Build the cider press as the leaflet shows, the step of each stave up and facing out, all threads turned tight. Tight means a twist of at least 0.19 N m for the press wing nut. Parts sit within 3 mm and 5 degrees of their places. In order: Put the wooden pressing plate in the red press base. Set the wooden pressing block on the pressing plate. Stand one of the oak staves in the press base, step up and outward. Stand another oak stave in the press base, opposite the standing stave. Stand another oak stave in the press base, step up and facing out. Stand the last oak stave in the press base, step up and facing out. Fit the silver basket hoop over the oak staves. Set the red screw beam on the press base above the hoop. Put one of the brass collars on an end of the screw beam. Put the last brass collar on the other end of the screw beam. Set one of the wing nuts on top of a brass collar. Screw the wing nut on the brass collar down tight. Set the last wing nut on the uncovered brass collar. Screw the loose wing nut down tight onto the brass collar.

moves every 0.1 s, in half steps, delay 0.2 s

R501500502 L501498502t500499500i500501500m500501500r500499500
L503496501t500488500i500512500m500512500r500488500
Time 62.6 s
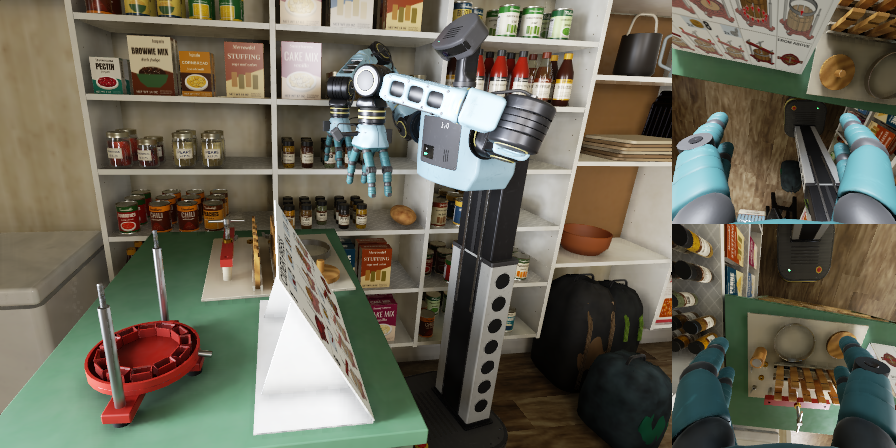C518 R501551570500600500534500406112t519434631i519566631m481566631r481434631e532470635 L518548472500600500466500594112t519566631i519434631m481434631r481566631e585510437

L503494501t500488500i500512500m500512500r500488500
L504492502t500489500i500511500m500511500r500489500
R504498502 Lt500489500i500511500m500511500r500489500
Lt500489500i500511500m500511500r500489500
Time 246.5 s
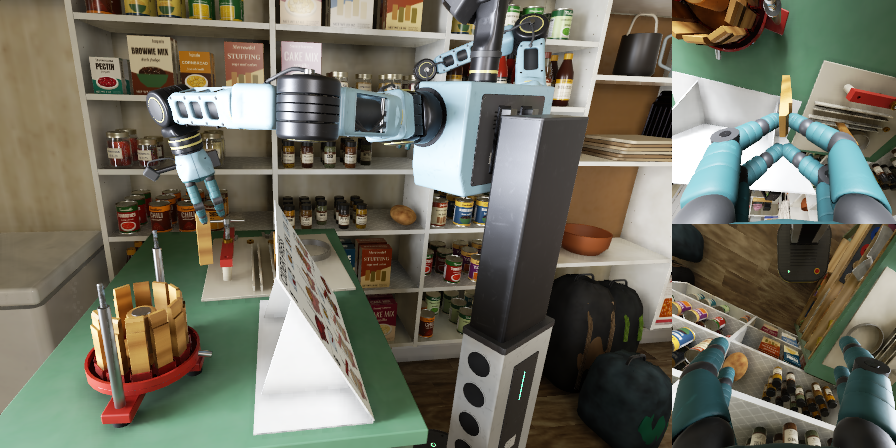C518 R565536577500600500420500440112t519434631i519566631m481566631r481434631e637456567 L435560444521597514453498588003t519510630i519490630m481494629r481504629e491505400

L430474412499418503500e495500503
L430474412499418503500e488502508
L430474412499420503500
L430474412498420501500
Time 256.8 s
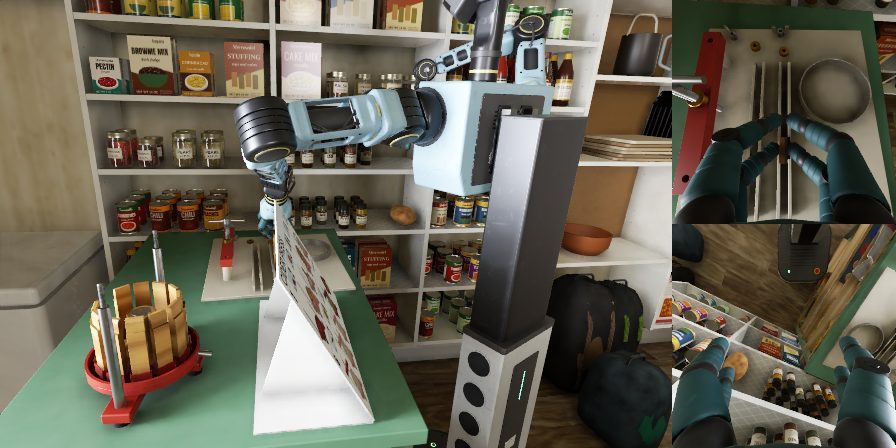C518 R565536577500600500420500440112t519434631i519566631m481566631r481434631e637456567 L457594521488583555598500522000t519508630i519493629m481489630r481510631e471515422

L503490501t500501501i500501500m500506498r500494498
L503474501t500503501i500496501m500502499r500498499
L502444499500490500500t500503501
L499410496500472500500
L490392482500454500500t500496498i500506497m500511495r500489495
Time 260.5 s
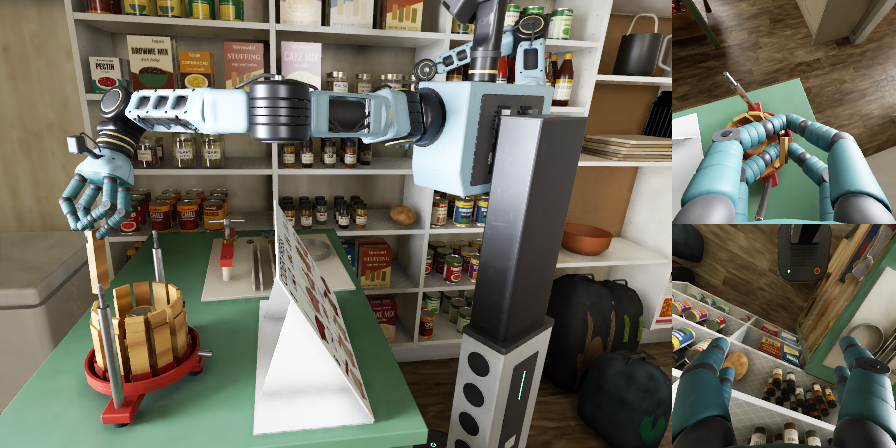C518 R565536577500600500420500440112t519434631i519566631m481566631r481434631e637457567 L400555404489582444401497516000t519506627i519497625m481491630r481509630e479507410

Lt500501501i500499500m500511495r500489495
Lt500507503i500491504m500502499r500498499
Lm500502499
L504498499t499500500i500500501m500508497r500492497
L504508499t500486493i500519489m500524487r500476487
L503522501t500476486i500533476m500536474r500463474
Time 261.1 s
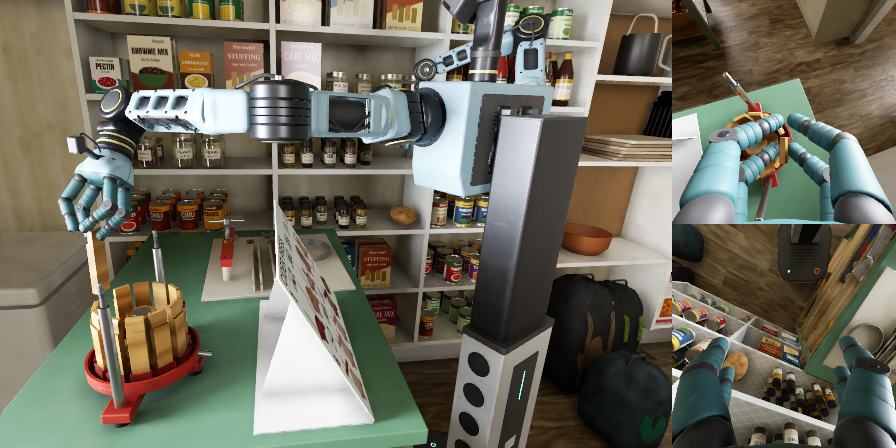C518 R565536577500600500420500440112t519434631i519566631m481566631r481434631e637456567 L400555404489582444401497516005t519512630i519490628m481489630r481511630e479507410

L503550501502500499500t500479486i500529476m500538471r500462471
L503574501t500485491i500522484m500532478r500468477
L503592501t500491495i500513491m500525485r500475485
L502596499t500498499i500505497m500516492r500484492
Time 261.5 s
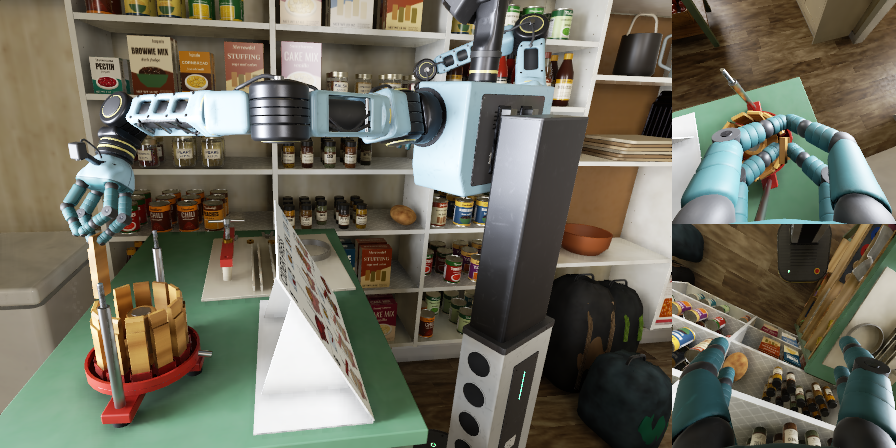C518 R565536577500600500420500440112t519434631i519566631m481566631r481434631e637456567 L400559404489582444401497516000t519506627i519497625m481490630r481509630e479507410

L504580499t500504502i500496502m500507497r500493497
L504558499t500507503i500491504m500502499r500498499
L504532499
Lt500494497i500508496m500517492r500484492
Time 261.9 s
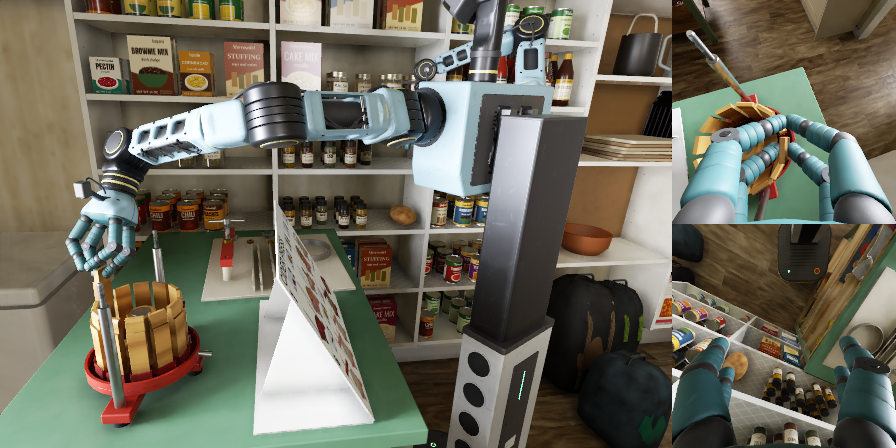C518 R565536577500600500420500440112t519434631i519566631m481566631r481434631e637456567 L399574404489582444401498516000t519508627i519495626m481489630r481509630e477509413

Lt500481490i500527483m500531481r500469481
Lt500475485i500534474m500538471r500462471
Lt500482489i500525481m500535474r500464474
Lt500488494i500517489m500529482r500472482
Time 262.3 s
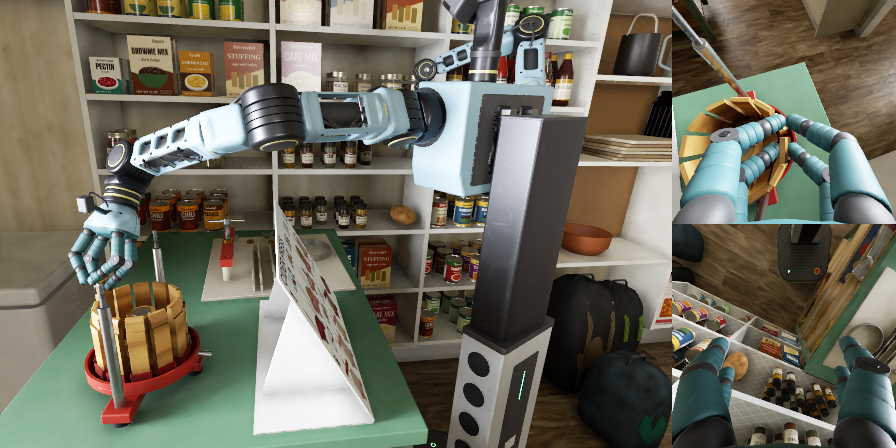C518 R565536577500600500420500440112t519434631i519566631m481566631r481434631e637456567 L400579404489582444401498516000t519507627i519496626m481490630r481509630e476510414

Lt500495498i500509495m500521489r500480489
Lt500501501i500500499m500512495r500488495
L503496501t500507503i500491504m500502499r500498499
Li500491504m500502499r500498499
Lt500500501i500499501m500508497r500492497
Lt500486493i500519489m500524486r500476486
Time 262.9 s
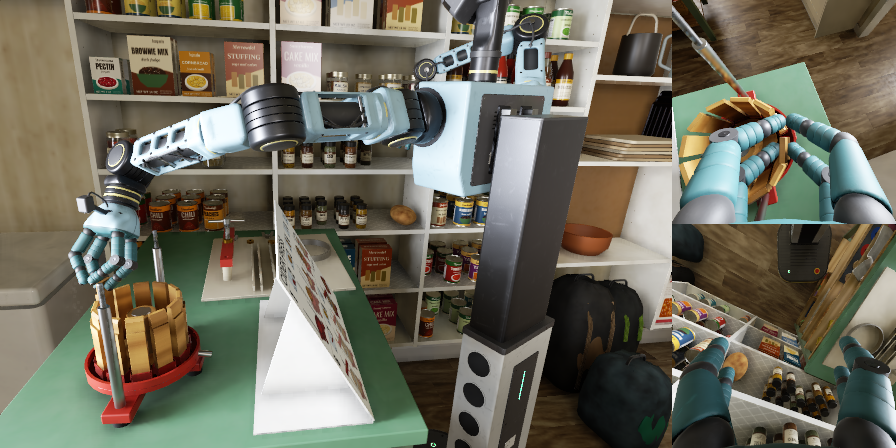C518 R565536577500600500420500440112t519434631i519566631m481566631r481434631e637456567 L399579404489582444401498516002t519511629i519492627m481489630r481510631e476510414

Lt500476485i500533476m500537474r500464473
Lt500479486i500529477m500538471r500462471
Lt500485491i500521485m500532478r500468478
Lt500492496i500513492m500525486r500475486
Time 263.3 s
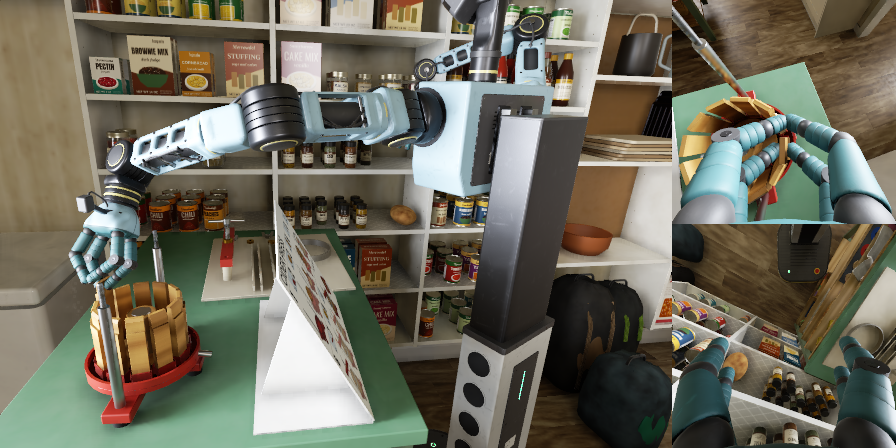C518 R565536577500600500420500440112t519434631i519566631m481566631r481434631e637456567 L399579404489582444401498516000t519507627i519496625m481490630r481509630e476510414

Lt500498499i500505498m500516492r500484492
Lt500504502i500495502m500507497r500493497
Lt500507503i500490504m500502499r500498499
hold
Lt500495498i500507497m500515493r500485493
Lt500481490i500526485m500530482r500470482
L504504499t500475484i500534474m500538471r500462471
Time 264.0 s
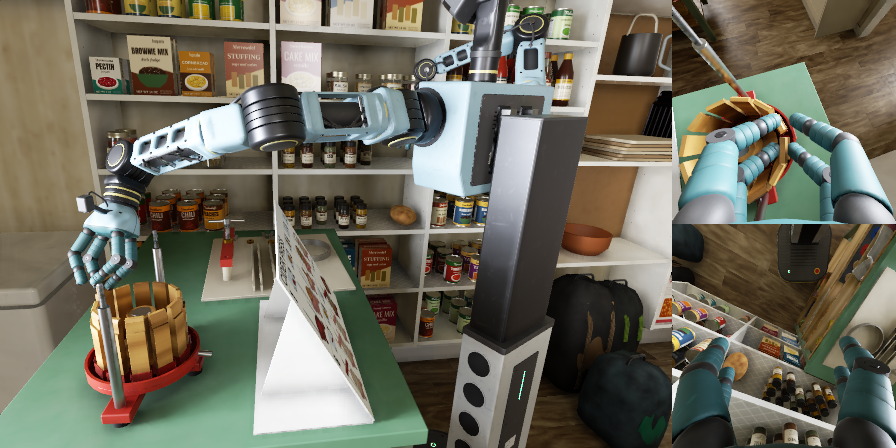C518 R565536577500600500420500440112t519434631i519566631m481566631r481434631e637456567 L399579404489582444401498516008t519513630i519489628m481489630r481510630e476510414

L504514499t500482489i500525481m500536475r500464474
L504524499498500501500t500488493i500517488m500528482r500471481
L503528501t500495497i500508495m500520489r500479488
L503528501t500501501i500499500m500512495r500488495
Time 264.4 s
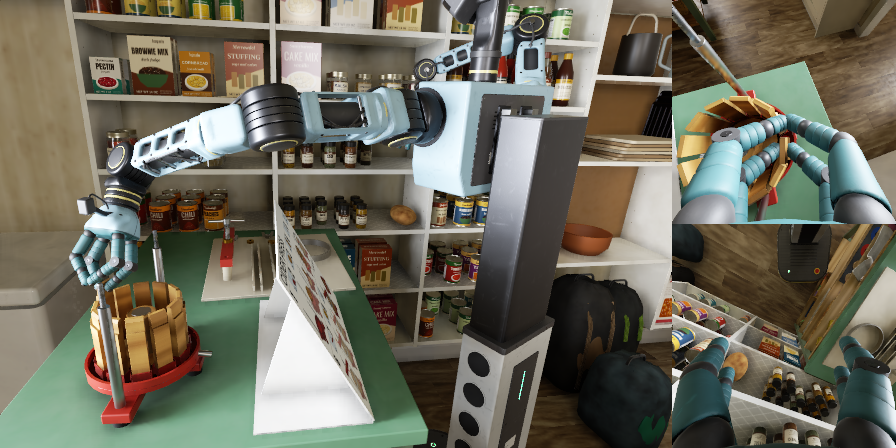C518 R565536577500600500420500440112t519434631i519566631m481566631r481434631e637456567 L400580404489582444401498516000t519506627i519497625m481490630r481509630e476510414

L503526501t500507503i500490504m500502499r500498499
L504518499m500502499
L504508499500502500500t500501501i500499501m500508497r500492497
Lt499486494i500519490m500524487r500476487
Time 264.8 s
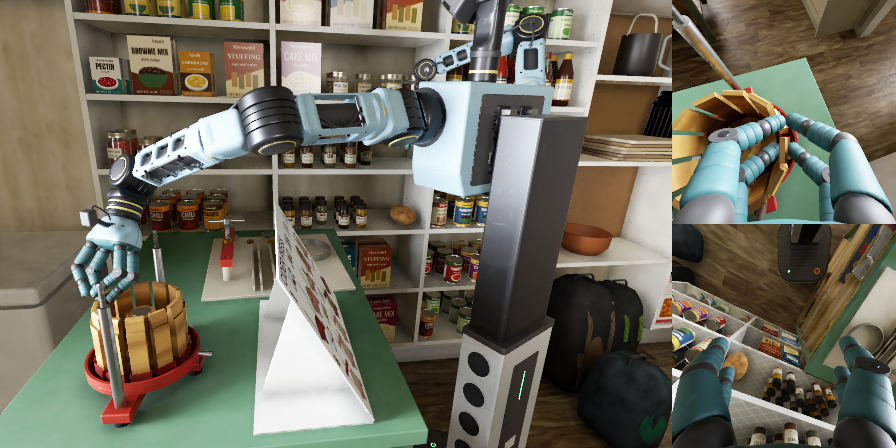C518 R565536577500600500420500440112t519434631i519566631m481566631r481434631e637456567 L399585404489582444401497516003t519511629i519492627m481489630r481510630e475511415

Lt499476486i500533477m500537474r500464474
Lt500478486i500530477m500538471r500462471
Lt500485491i500521485m500532478r500468478
Lt500491495i500513492m500525485r500475485
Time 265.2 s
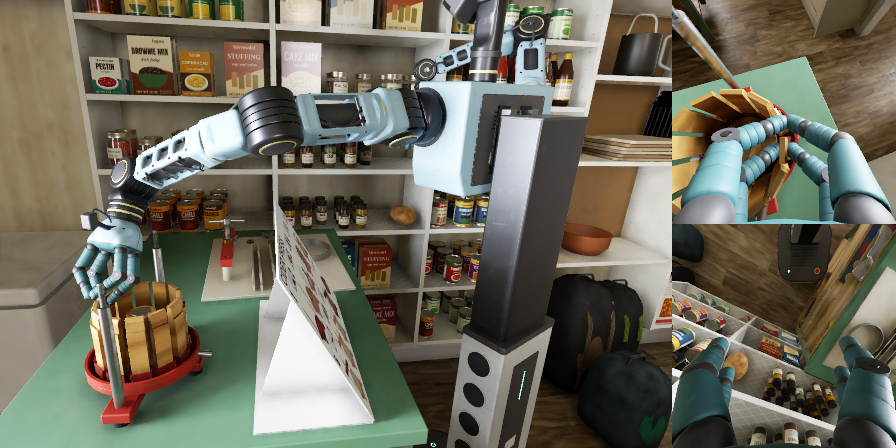C518 R565536577500600500420500440112t519434631i519566631m481566631r481434631e637456567 L400586404488582444401498517000t519506627i519497625m481490630r481509630e475511415

Lt500497499i500504498m500516492r500484492
Lt500504502i500495502m500507497r500493497
Lt500507503i500490504m500502499r500498499
hold
Lt500495497i500507497m500515493r500485493
Lt500481490i500525485m500530482r500470482
Lt500475484i500534474m500538471r500462470
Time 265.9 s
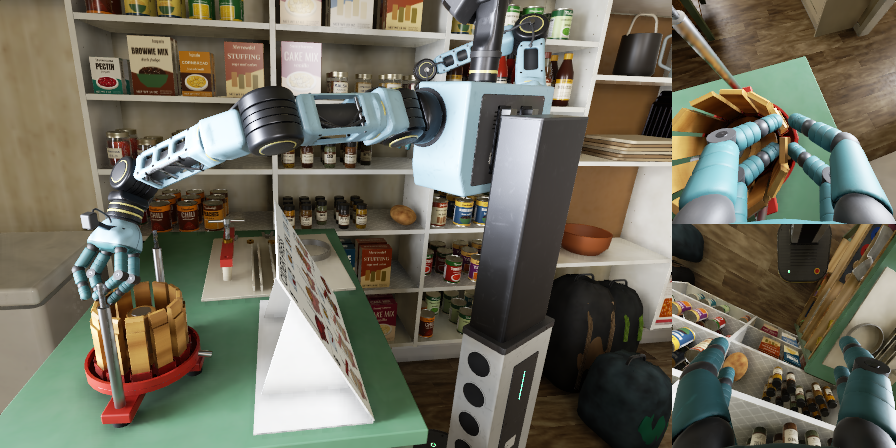C518 R565536577500600500420500440112t519434631i519566631m481566631r481434631e637456567 L400586404488582444401498517007t518513630i519489628m481489630r481511630e475511415

Lt500482488i500526480m500536473r500464472
Lt500488493i500518488m500529481r500471481
L504498499t500494497i500509494m500521488r500479488
Lt500500501i500501500m500513494r500487494
Lt500507503i500491504m500503499r500497499
Lt500507503i500491504m500502499r500498499
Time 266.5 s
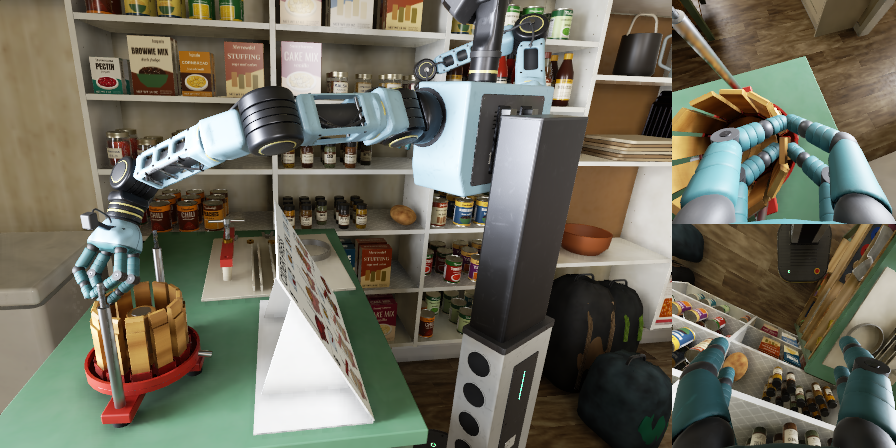C518 R565536577500600500420500440112t519434631i519566631m481566631r481434631e637456567 L400586404488582444401498517000t518507627i519496625m481490630r481509630e475511415

Lt500503502i500496502m500506498r500494498
Lt500488494i500516491m500523488r500477488
Lt500476486i500531478m500535475r500465475
Lt500477485i500531476m500538471r500462470
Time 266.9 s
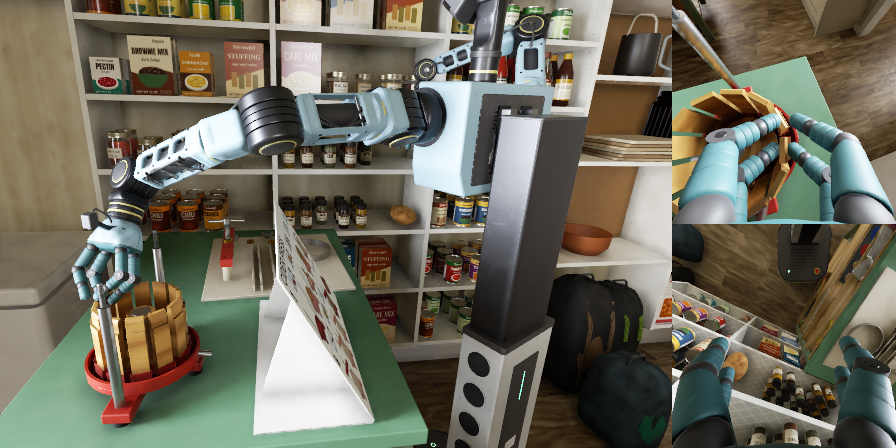C518 R565536577500600500420500440112t519434631i519566631m481566631r481434631e637456567 L400586404488582444401498517006t518512630i519490628m481489630r481510630e475511415

Lt500485491i500522485m500533477r500467477
Lt500491495i500513492m500525485r500475484
Lt500497499i500505498m500517492r500483491
Lt500503502i500496503m500508497r500492497
Lt500507503i500490504m500502499r500498499
Lm500502499
Lt500495498i500506497m500515493r500485493
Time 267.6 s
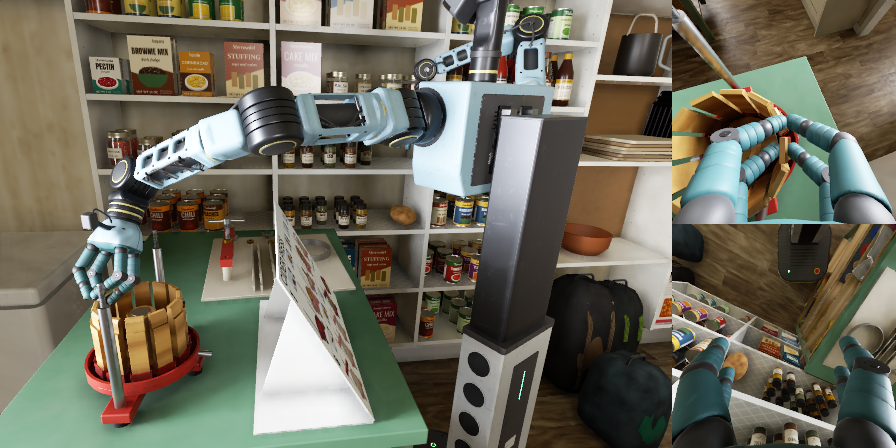C518 R565536577500600500420500440112t519434631i519566631m481566631r481434631e637456567 L400586404488582444401498517000t518509628i519494626m481489630r481510630e475511415

Lt500481491i500525485m500530482r500470482
Lt500475485i500534475m500538472r500462471
Lt500482488i500526480m500536473r500464472
Lt500488493i500518488m500529481r500471481
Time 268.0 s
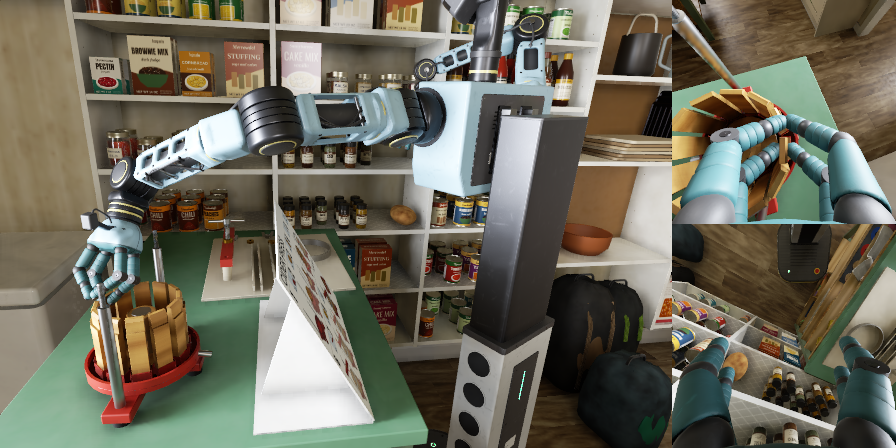C518 R565536577500600500420500440112t519434631i519566631m481566631r481434631e637456567 L400586404488582444401498517000t518506627i519496625m481490630r481509630e475511415

Lt500494497i500509495m500521488r500479488
Lt500501500i500501500m500513494r500487494
Lt500507503i500491504m500503499r500497499
Lt500507503i500490504m500502499r500498499
Lt500502502i500495502m500506498r500494498
Lt500488494i500516491m500523488r500477488
Lt500476486i500532478m500535475r500465475
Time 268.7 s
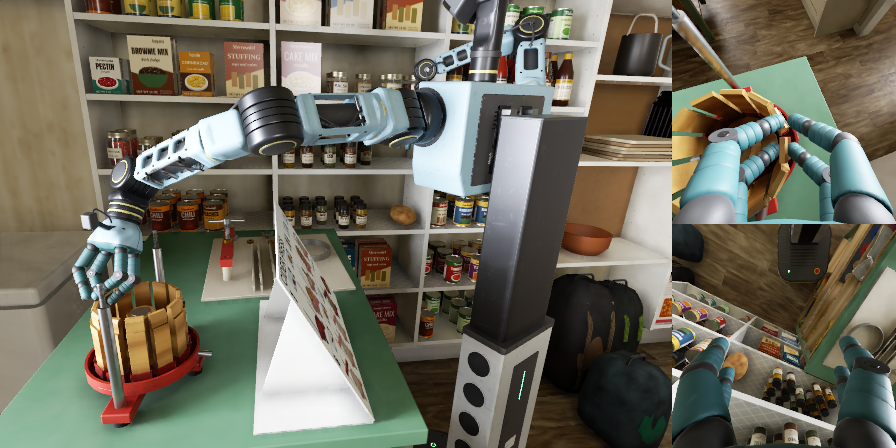C518 R565536577500600500420500440112t519434631i519566631m481566631r481434631e637456567 L400586404488582444401498517005t518512629i519491628m481489630r481510630e475511415

Lt500477485i500531476m500538471r500462470
Lt500485491i500522485m500533477r500467477
Lt500491495i500513492m500525485r500475485
Lt500497498i500505497m500517491r500483491
Lt500503502i500496503m500508497r500492497
Lt500506503i500491504m500503499r500497499
Lt500508503i500489504m500501499r500499499
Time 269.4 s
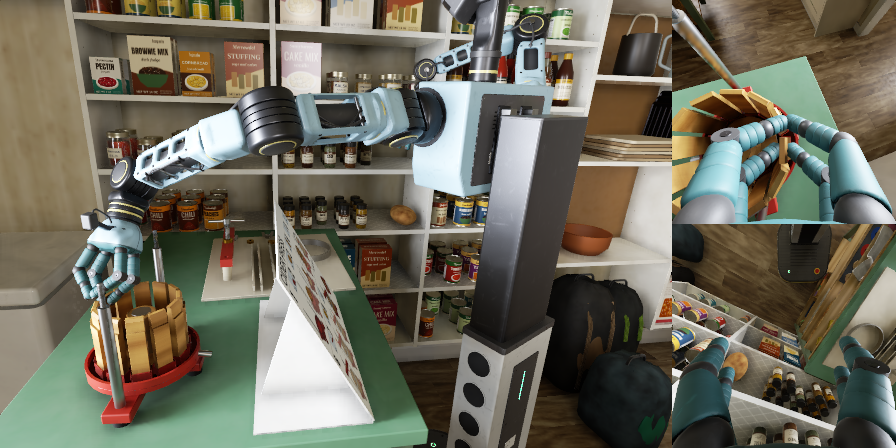C518 R565536577500600500420500440112t519434631i519566631m481566631r481434631e637456567 L400586404488582444401498517000t518507627i519497624m481490630r481509630e475511415

Lt500509502i500488503m500497500r500504500
Lt500508502i500489503m500494501r500507501
L503496501t500505501i500493502m500494501r500507501
L503480501t500502500i500497501
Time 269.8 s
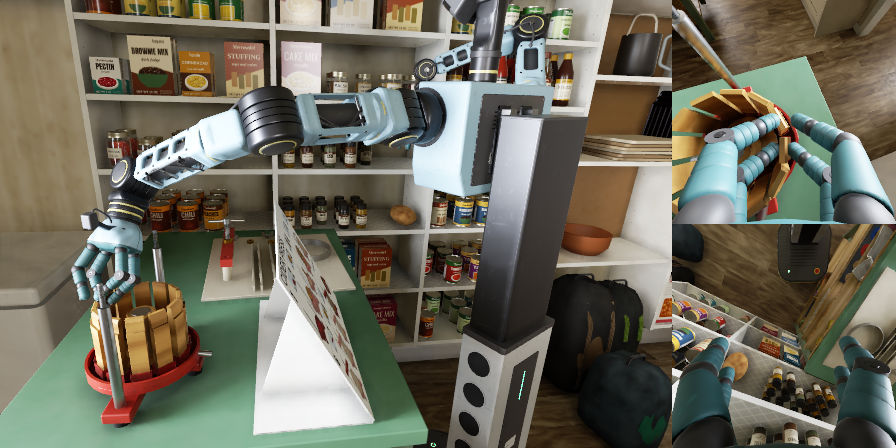C518 R565536577500600500420500440112t519434631i519566631m481566631r481434631e637456567 L400586404488582444401498517013t518516630i519486629m481488630r481511630e475511415

L503458501t500499500i500500501m500499500r500501500
L504422499504506502500t500497499i500503499m500506498r500494498
L506392498508512504500t500498500i500501500m500501500r500499500
L506368498511516505500t500495498i500507497m500508497r500491497
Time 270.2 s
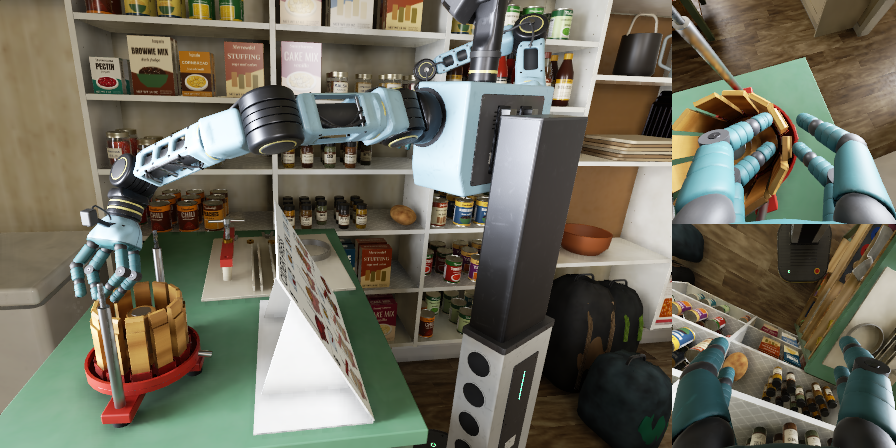C518 R565536577500600500420500440112t519434631i519566631m481566631r481434631e637456567 L400583404488582444401498517024t518520631i519480631m481483631r481518631e475511415

L507360500512518504500t500500501i500500501m500497501r500503501
L512372511512518504500t500501501i500500501r500503501
L521394527511518502500t500501501e531488471
L534436554509516503500
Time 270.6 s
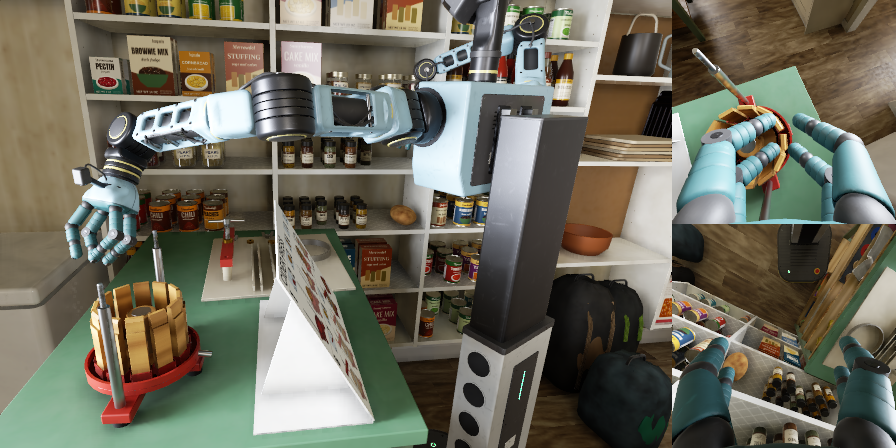C518 R565536577500600500420500440112t519434631i519566631m481566631r481434631e637456567 L400564404482585450403494524016t518516630i519484629m481488630r481512630e481505407

L547476579511516502500
L559512598511518502500
L565534610513520501500
L570546614514520500500
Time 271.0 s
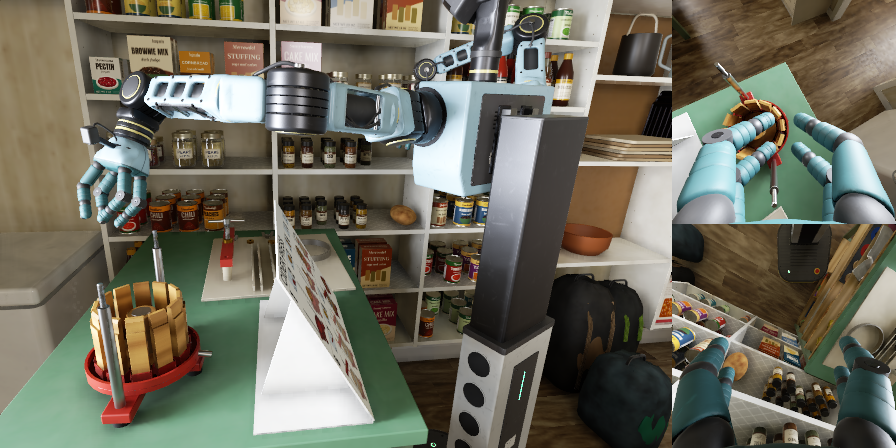C518 R565536577500600500420500440112t519434631i519566631m481566631r481434631e637456567 L404551412476587457406490533019t518517631i519483631m481483631r481516631e487503403

L571552619516522499500e509508492
L571554619516522499500
L569552620517522500500
L571552619516520499500
